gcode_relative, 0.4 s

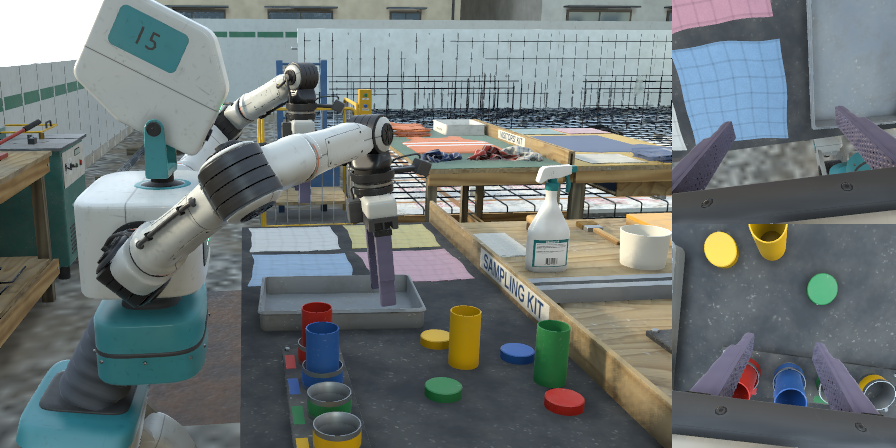R 443 -213 163, 11 0 -99, 1 -100 0, 76. L 348 293 228, 0 0 -100, 0 -100 0, 128. Base. Camera 232 -1326 558, 12 96 -24, 99 -12 0

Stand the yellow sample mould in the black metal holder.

T1 G91 G1 X49.7 Y15.2 Z-2.1 A0.0 B-2.5 C0.0 S75.5
